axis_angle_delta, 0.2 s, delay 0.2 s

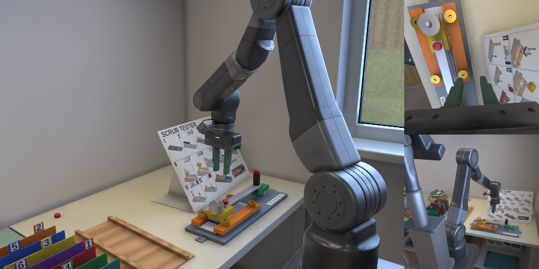R 481 -186 139, 4 0 -100, 100 -9 4, 30. Base. Camera -115 690 508, 59 -77 -24, -80 -61 -1

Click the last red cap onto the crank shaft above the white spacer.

position: 4.3 6.9 -0.2; rotation: -0.03 -0.10 0.99 15.6
base: 0.0 0.0 0.0
